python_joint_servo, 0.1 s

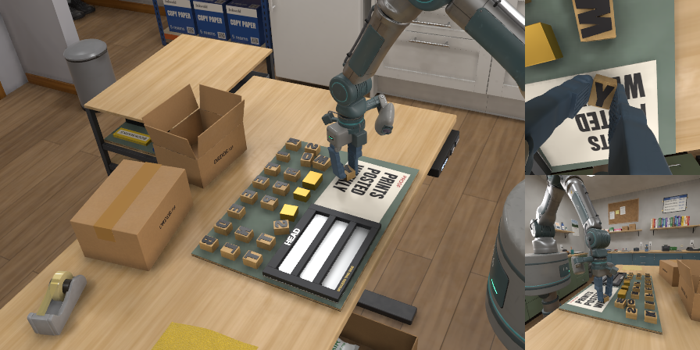R joints 37 54 97 0 29 -169, 489 -345 29, 0 -1 -100, -74 -68 0, 27. Torso joints 253. Base. Camera 362 856 982, 23 -75 -62, -97 -21 -10
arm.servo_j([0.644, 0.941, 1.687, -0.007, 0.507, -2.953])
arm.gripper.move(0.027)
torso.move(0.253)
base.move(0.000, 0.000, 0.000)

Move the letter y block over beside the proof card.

arm.servo_j([0.645, 0.940, 1.686, -0.006, 0.509, -2.954])
arm.gripper.move(0.040)
